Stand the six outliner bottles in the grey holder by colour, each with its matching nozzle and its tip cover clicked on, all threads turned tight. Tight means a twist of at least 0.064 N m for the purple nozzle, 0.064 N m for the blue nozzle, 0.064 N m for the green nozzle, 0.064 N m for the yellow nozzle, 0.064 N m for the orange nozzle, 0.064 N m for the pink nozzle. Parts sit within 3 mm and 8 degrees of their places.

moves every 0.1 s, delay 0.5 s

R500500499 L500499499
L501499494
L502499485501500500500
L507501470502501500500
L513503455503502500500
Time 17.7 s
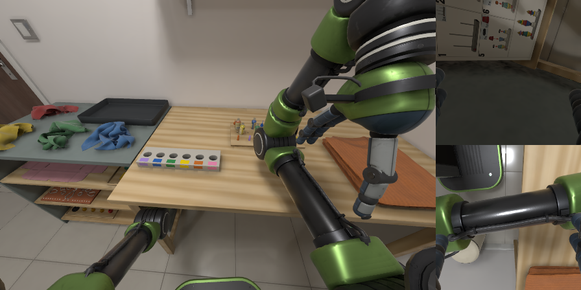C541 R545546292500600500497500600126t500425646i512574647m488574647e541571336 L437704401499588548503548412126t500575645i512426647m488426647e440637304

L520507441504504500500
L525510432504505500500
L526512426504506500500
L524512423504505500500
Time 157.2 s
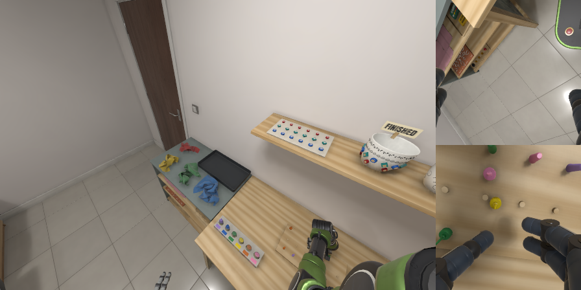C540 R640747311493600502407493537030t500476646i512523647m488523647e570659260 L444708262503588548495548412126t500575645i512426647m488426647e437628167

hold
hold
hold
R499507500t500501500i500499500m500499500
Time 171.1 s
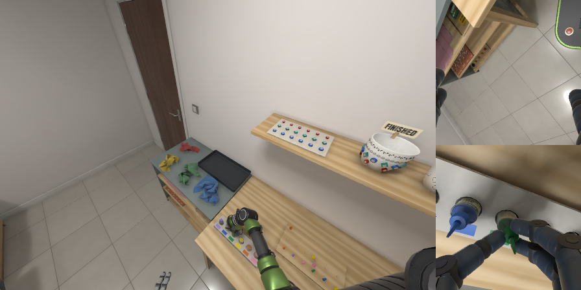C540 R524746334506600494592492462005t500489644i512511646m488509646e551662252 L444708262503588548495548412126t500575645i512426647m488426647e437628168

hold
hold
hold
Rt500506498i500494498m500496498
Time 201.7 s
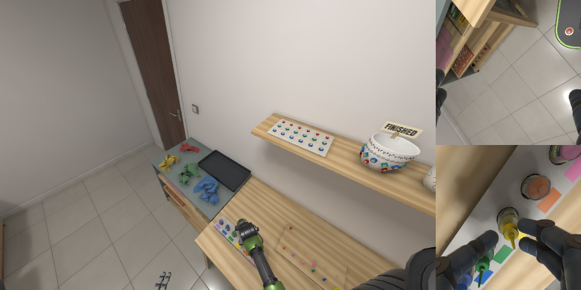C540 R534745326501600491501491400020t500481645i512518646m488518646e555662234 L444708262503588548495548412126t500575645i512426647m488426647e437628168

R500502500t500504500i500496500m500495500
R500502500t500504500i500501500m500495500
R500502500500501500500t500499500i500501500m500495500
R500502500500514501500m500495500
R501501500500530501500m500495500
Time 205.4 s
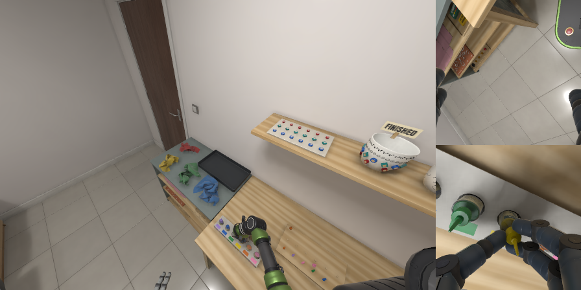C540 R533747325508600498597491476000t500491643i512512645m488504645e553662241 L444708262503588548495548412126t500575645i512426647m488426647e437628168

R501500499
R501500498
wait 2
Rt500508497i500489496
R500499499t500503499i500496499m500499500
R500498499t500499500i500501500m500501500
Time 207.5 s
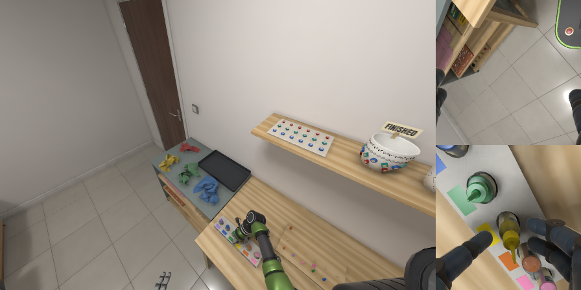C540 R534749324505600502591494542036t500474645i512527646m488527646e552662249 L444708262503588548495548412126t500575645i512426647m488426647e437628167

R500500500t500504500i500497500m500496500
R500501500i500496500m500495500
Rt500504500i500496500m500495500
R500502500t500504500i500496500m500495500
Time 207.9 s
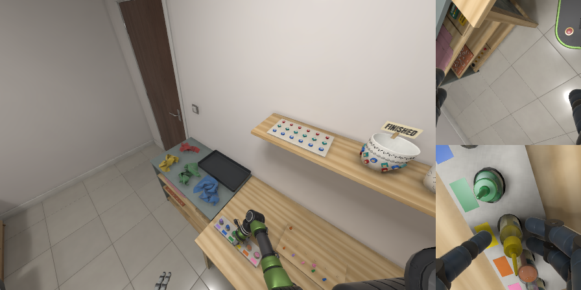C540 R534752324504600502586496552035t500474645i512526646m488526647e552662253 L444708262503588548495548412126t500575645i512426647m488426647e437628168

R500501499500495500500t500504500i500496500m500495500
R500501499500490500500t500504500i500496500m500495500
R500500499500485500500t500504500i500496500m500495500
R500500499500481500500t500504500i500496500m500500499
R501500500500479500500t500499500i500500501m500499499
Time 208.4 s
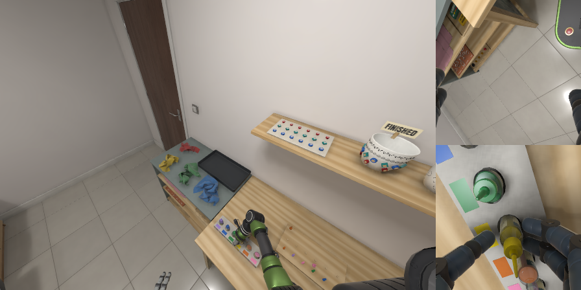C540 R534752324504600502586496552026t500478645i512522646m488520647e552662253 L444708262503588548495548412126t500575645i512426647m488426647e437628167

R500501500500478500500t500505498i500496498m500495498
R500501500500479500500t500510495i500491496m500490497
R500500499500482500500t500515494i500488495m500488496
R500500499500488500500
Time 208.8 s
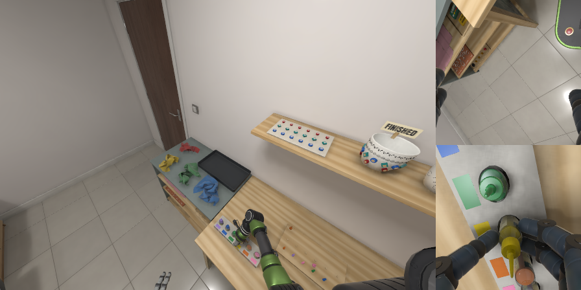C540 R534752324504600503580496560019t500482645i512519647m488517647e552662254 L444708262503588548495548412126t500575645i512426647m488426647e437628167

Rt500511496i500490497m500491497
Rt500510496
hold
hold
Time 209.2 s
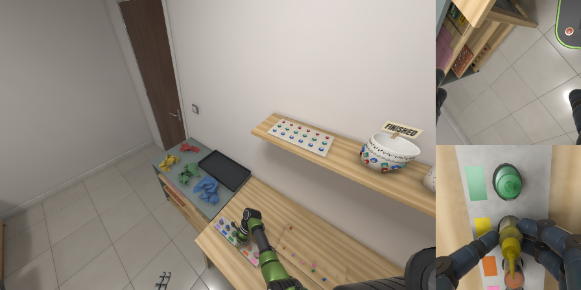C540 R534752324503600503564495577017t500483644i512518646m488515646e552662257 L444708262503588548495548412126t500575645i512426647m488426647e437628167

R500499500500496500500
R500499500500491500500
R500500499500487500500
R500500499500484500500
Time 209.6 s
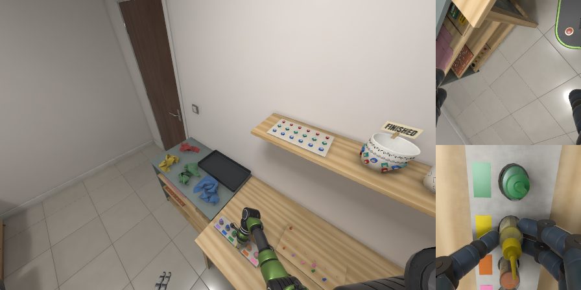C540 R534752324503600504557495582016t500484644i512518646m488515646e551661258 L444708262503588548495548412126t500575645i512426647m488426647e437628167

R501500499500484500500
R500499499500485500500
R500499500500490500500
R500500500500494500500
Rt500512496i500489496m500490497
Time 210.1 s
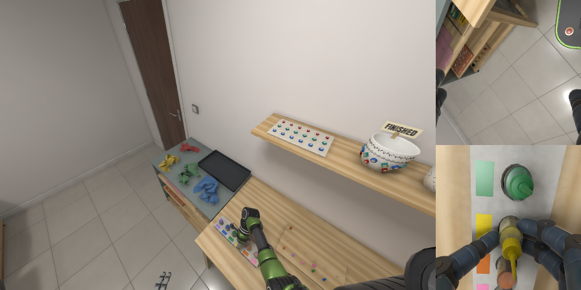C540 R534752324502600504551495586016t500484644i512518646m488515646e551661259 L444708262503588548495548412126t500575645i512426647m488426647e437628167

hold
Rt500510497i500490497m500492498
Rt500509497i500491497m500493498
Rt500507497i500493497m500494498
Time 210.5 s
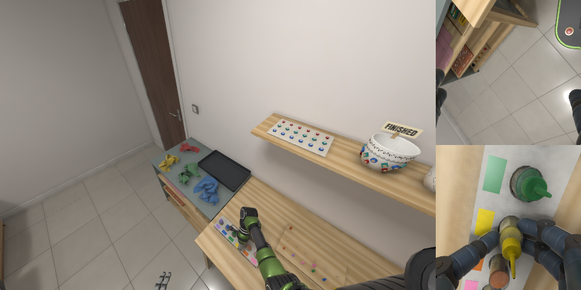C540 R534752324502600504536495593016t500484644i512518646m488515646e550661260 L444708262503588548495548412126t500575645i512426647m488426647e437628167

R500499499t500503499i500497499m500498499
Rt500499500i500501500m500501500
R500498499t500498500i500502500m500502500
R500496500t500497500i500503500m500503500
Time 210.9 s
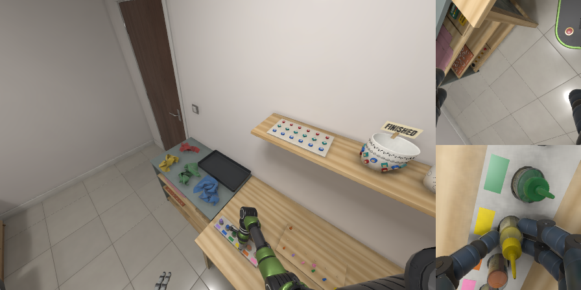C540 R534752324502600504535495594016t500484645i512518646m488515646e550661260 L444708262503588548495548412126t500575645i512426647m488426647e437628168

R501486500t500497500i500503500m500503500
R505476501501498500500m500503500
R521471504504490500500t500498500i500501500m500503500
R540473507507480500500t500498500m500503500
R557483512506468499500t500498500
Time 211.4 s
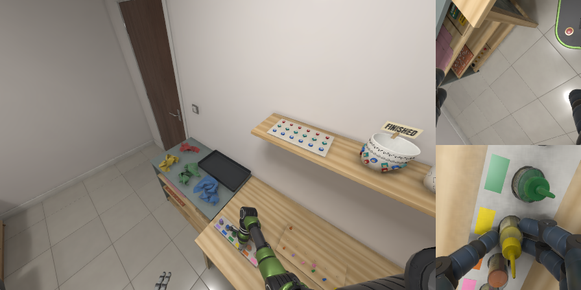C540 R534752324502600504535495594020t500482645i512521646m488517646e550661260 L444708262503588548495548412126t500575645i512426647m488426647e437628167

R568494515503459498500t500498500
R573501517498452497500
R574505517494449497500
R573505518494447497500
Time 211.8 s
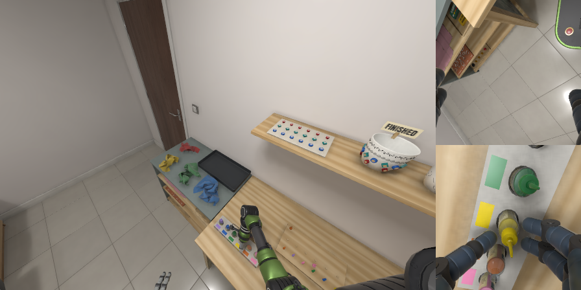C540 R538745325501600507530493595026t500479645i512523646m488521646e552662256 L444708262503588548495548412126t500575645i512426647m488426647e437628167

R573506516495445497500
R574506516498444497500
R575506516499443497500
R578506517500442498500
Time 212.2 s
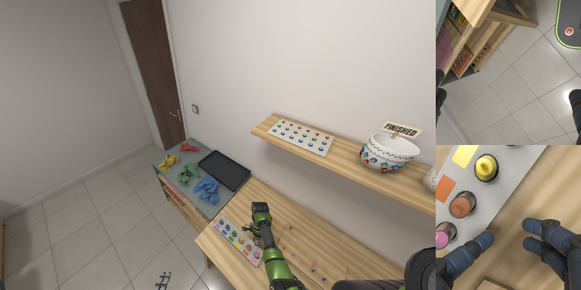C540 R555743329498599511494489599029t500477645i512523646m488522646e553661258 L444708262503588548495548412126t500575645i512426647m488426647e437628168

R580506518500443498500
R579506518500447498500
R575507517501453497500
R562508514501465498500
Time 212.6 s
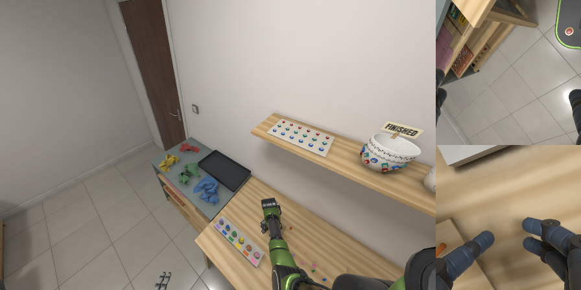C540 R578745334495600505440493580029t500477645i512523646m488523646e556660265 L444708261503588548495548412126t500575645i512426647m488426647e437628167

R547508510501476498500
R528506506
R514503503
hold
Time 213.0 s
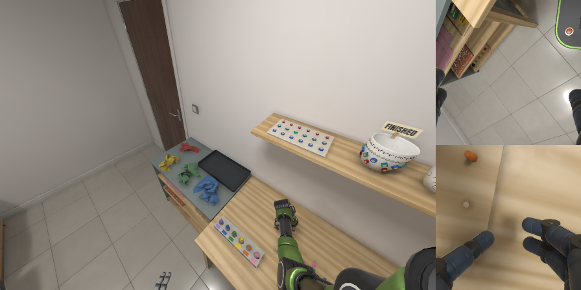C540 R605747341493600501403493525029t500477645i512523646m488523646e564658271 L444708262503588548495548412126t500575645i512426647m488426647e437628167

hold
hold
hold
hold
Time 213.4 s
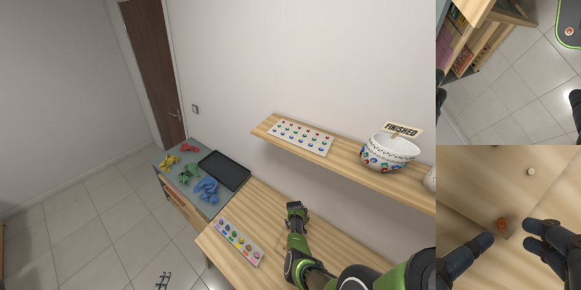C540 R619750344495600499400494499029t500477645i512523646m488523646e569655275 L444708262503588548495548412126t500575645i512426647m488426647e437628167

R499507500t500503500i500496500m500496500
R499515500
R499521500t500503501i500496500m500496500
R499522501t500501500i500499500m500499500
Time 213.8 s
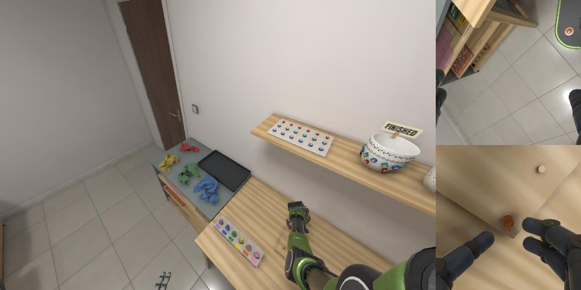C540 R620750344495600500400495498029t500477645i512523646m488523646e569655275 L444708262503588548495548412126t500575645i512426647m488426647e437628167

R499519500t500506499i500495499m500495499
R499515500t500502500i500499500m500498500
R499512499t500506498i500495499m500495499
R499509499t500498501i500501501m500502501
R499506498
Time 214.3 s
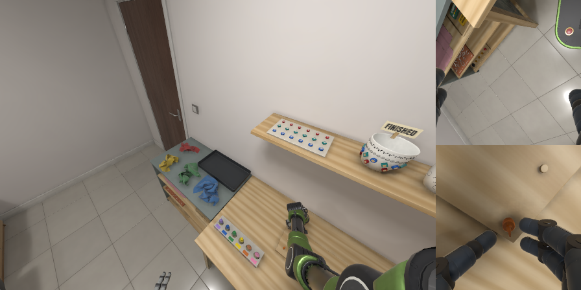C540 R620753344495600500400495498023t500479645i512519646m488519646e570654278 L444708262503588548495548412126t500575645i512426647m488426647e437628167

Rt500496502
Rt500495502
Rt500494502i500502500
Rt500494503i500503500
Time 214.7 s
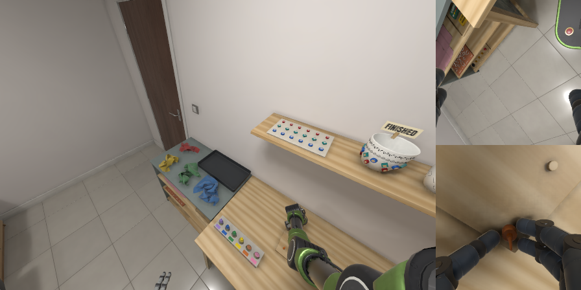C540 R620759344495600500400495498016t500483644i512517646m488516646e573652282 L444708262503588548495548412126t500575645i512426647m488426647e437628167

Rt500493503m500502500
Rt500498502i500497500m500497500
R499506498t500501502m500495500
Rt500502501i500496500
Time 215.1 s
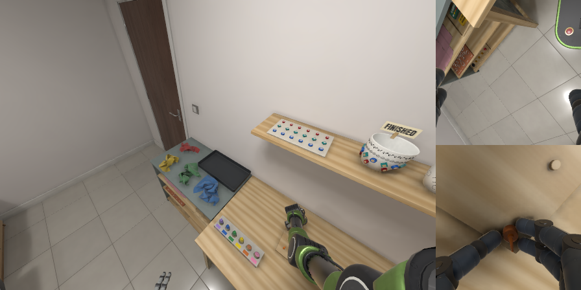C540 R621759345496600500400496498016t500484644i512516646m488517646e574651284 L444709262503588548495548413126t500575645i512426647m488426647e437628168

R498506498t500502501i500496500m500495500
Rt500502501i500496500m500495500
Rt500502501i500496500m500495500
Rt500498501i500495500m500495500
Ri500501500m500494500
Rt500499500i500499499m500499499
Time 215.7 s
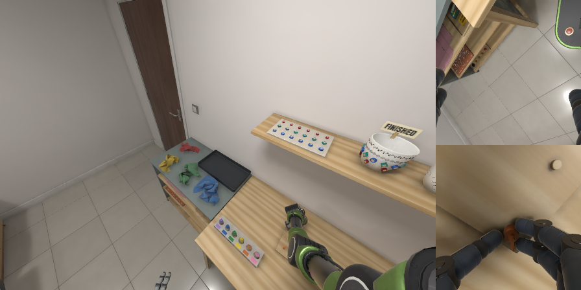C540 R621759345496600500400496498012t500486644i512515646m488514647e574651284 L444708262503588548495548413126t500575645i512426647m488426647e437628168

Rt500503499i500497498m500497498
Rt500507498i500494498m500495498
Rt500507498m500495498
hold
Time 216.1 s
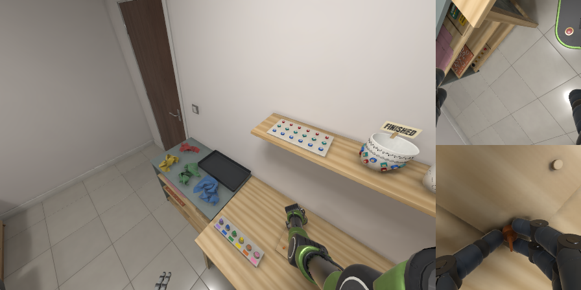C540 R621759345496600500400496498008t500486645i512512647m488509647e574651284 L444708262503588548495548413126t500575645i512426647m488426647e437628168

Rt500506499
R497504498
R497499498
R495491497500499502500
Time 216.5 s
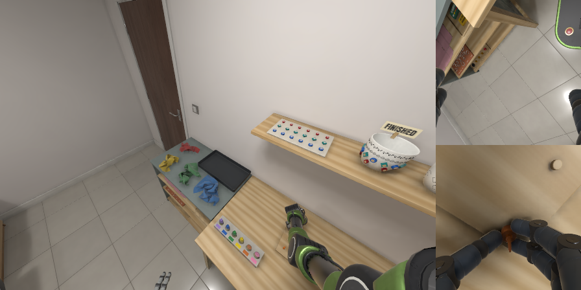C540 R621759345496600500400496498006t500486644i512511646m488507646e574651284 L444708262503588548495548413126t500575645i512426647m488426647e437628168

R484484493500495502500
R470476488500488501500
R450475480500477501500
R434476473500467501500
R423479469500458501500
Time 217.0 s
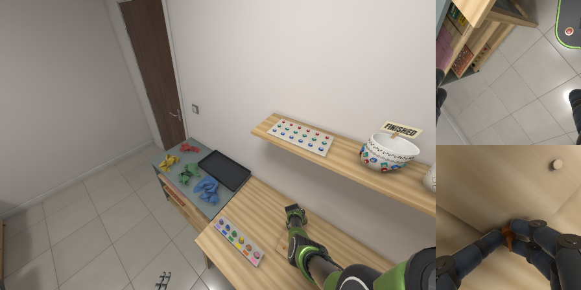C540 R621759345496600500400496498005t500487644i512511646m488507646e573652282 L444708262503588548495548412126t500575645i512426647m488426647e437628168

R418481467500452501500
R416484467500447501500
R416485467500445501500
R416486467500445501500i500494498m500497499
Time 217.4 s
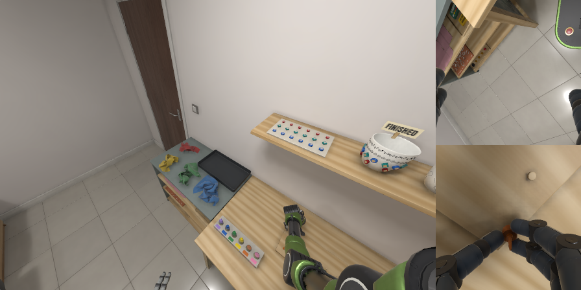C540 R610753341495600499402495483005t500487645i512511646m488507646e562660265 L444708261503588548495548412126t500575645i512426647m488426647e436628167

R416486467500447501500
R419488468501452501500
R425489471501459501500
R439493476500470501500
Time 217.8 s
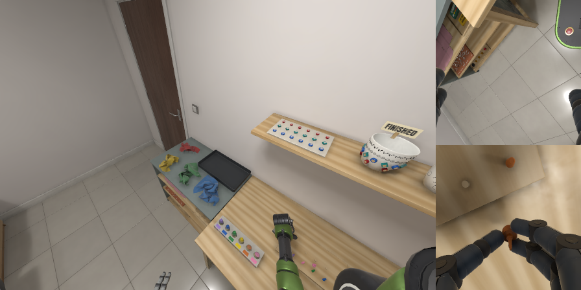C540 R585747331496600496423494437005t500487645i512511646m488507646e552662241 L444708262503588548495548412126t500575645i512426647m488426647e437628168

R453497482500480501500
R471500488
hold
hold
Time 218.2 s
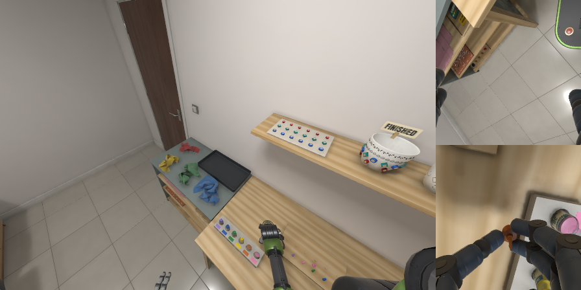C540 R562744323499600494463494408005t500487645i512511646m488507646e552661228 L444708262503588548495548412126t500575645i512426647m488426647e437628168

R498500499500499501500
hold
hold
hold
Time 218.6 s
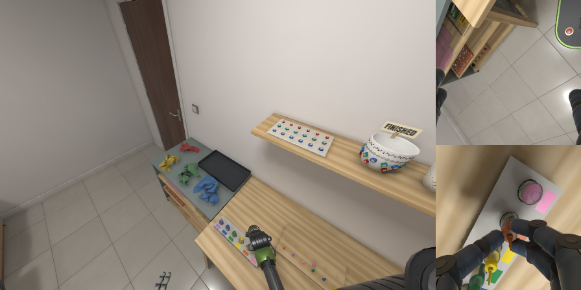C540 R545742316500600494489494401005t500487645i512511646m488507646e557660221 L444708262503588548495548412126t500575645i512426647m488426647e437628168

hold
hold
R500500501
hold
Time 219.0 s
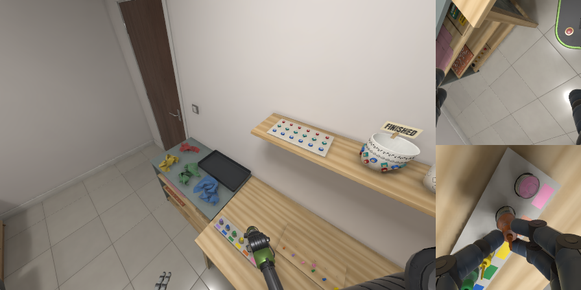C540 R544742316500600494491494401005t500487645i512511646m488507646e557660221 L444708262503588548495548412126t500575645i512426647m488426647e437628168

hold
R500502502501500498500
R500504502502500497500
R500505502502500497500
R500505501
R501504500
R501504500
hold
